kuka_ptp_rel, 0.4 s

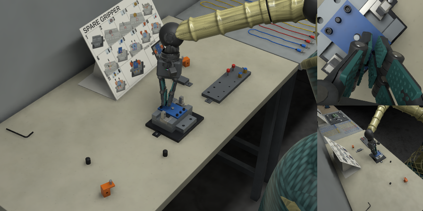R joints 119 48 47 93 -53 -69 -93, 766 -309 85, -14 25 -96, 86 50 0, 8. Torso joints 613. Base. Camera -110 747 1164, 51 -59 -63, -75 -66 0

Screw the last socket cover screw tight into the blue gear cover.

PTP_REL {A1 6.79, A2 0.07, A3 -8.52, A4 5.89, A5 -2.65, A6 15.54, A7 42.96}
GRIP(0.0)
